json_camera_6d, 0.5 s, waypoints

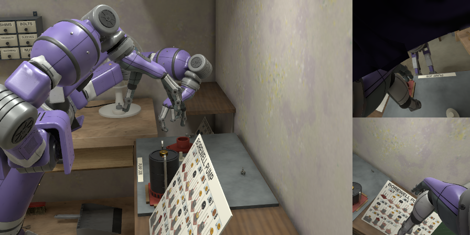R -59 -28 1037, 3 94 33, 99 -6 9, 96, tips 15 -12 123, 21 106 124, 4 106 125, -13 107 122. L -9 26 1525, 1 95 32, 80 -20 57, 62, tips 15 -8 125, 23 -85 125, 6 -85 125, -10 -40 66. Base. Camera 707, -3 -94 -33
{"right": {"position": [-0.059, -0.028, 1.037], "rotation": [-0.102, -0.326, 0.940, 0.994, -0.058, 0.088], "gripper": 0.096, "thumb": [0.015, -0.012, 0.123], "index": [0.021, 0.106, 0.124], "middle": [0.004, 0.106, 0.125], "ring": [-0.013, 0.107, 0.122]}, "left": {"position": [-0.009, 0.026, 1.525], "rotation": [-0.603, -0.251, 0.757, 0.797, -0.199, 0.570], "gripper": 0.062, "thumb": [0.015, -0.008, 0.125], "index": [0.023, -0.085, 0.125], "middle": [0.006, -0.085, 0.125], "ring": [-0.010, -0.040, 0.066]}, "base": [0.000, 0.000, 0.000]}

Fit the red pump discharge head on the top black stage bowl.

{"right": {"position": [-0.059, -0.028, 1.037], "rotation": [-0.102, -0.326, 0.940, 0.994, -0.057, 0.088], "gripper": 0.096, "thumb": [0.015, -0.012, 0.123], "index": [0.021, 0.106, 0.124], "middle": [0.004, 0.106, 0.125], "ring": [-0.013, 0.107, 0.122]}, "left": {"position": [0.013, 0.031, 1.649], "rotation": [-0.943, -0.089, 0.321, 0.332, -0.312, 0.890], "gripper": 0.062, "thumb": [0.015, -0.008, 0.125], "index": [0.023, -0.085, 0.125], "middle": [0.006, -0.085, 0.125], "ring": [-0.010, -0.041, 0.065]}, "base": [0.000, 0.000, 0.000]}
